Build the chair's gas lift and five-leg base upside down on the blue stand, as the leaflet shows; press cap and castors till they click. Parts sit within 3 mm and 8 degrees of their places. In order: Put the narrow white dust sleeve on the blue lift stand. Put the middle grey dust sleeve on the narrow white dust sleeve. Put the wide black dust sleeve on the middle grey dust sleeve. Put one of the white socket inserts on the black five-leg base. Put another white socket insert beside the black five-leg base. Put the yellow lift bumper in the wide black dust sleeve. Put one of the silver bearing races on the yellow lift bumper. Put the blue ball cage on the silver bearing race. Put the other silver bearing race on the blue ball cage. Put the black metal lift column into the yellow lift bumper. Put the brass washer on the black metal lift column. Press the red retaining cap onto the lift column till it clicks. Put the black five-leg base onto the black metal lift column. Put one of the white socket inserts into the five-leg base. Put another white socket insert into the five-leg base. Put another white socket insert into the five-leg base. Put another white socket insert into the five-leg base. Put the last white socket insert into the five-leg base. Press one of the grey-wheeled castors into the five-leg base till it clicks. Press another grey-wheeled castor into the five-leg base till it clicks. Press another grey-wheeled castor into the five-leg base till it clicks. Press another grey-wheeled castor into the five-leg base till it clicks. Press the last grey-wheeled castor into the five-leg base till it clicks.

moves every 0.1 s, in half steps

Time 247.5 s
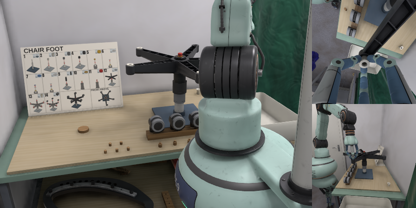C523 R577571534498600503495497600017t500484646i515509646m486508647e550470458

Rt500492500m492505500
Ri504502500
Rm498502500
R500490502
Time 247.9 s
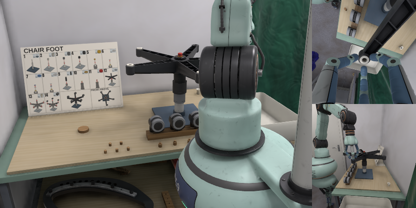C523 R577571534498600503495497600033t500476646i521512646m479512647e550471458

R500472502
R494466513502502502500t500498501i502501501m498501500
R486478532504506503500
R481498551506510503500t500498500i502501500
